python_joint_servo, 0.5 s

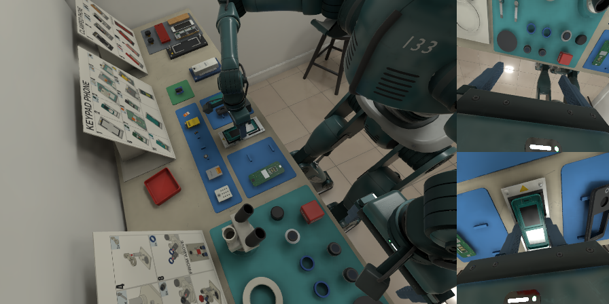R joints 82 50 -100 117 -102 78 -113, 386 -190 26, 0 0 -100, 2 -100 0, 47. L joints -13 121 22 127 119 -77 44, 330 298 230, 0 0 -100, 0 -100 0, 110. Torso joints 342. Base. Camera 516 289 665, -8 -54 -84, -92 37 -15
right.servo_j([1.424, 0.877, -1.739, 2.041, -1.786, 1.368, -1.965])
right.gripper.move(0.047)
left.servo_j([-0.222, 2.120, 0.391, 2.222, 2.078, -1.350, 0.765])
left.gripper.move(0.110)
torso.move(0.342)
base.move(0.000, 0.000, 0.000)

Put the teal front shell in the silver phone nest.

right.servo_j([1.412, 0.874, -1.745, 2.040, -1.804, 1.356, -1.958])
right.gripper.move(0.044)
left.servo_j([-0.224, 2.122, 0.392, 2.220, 2.079, -1.349, 0.764])
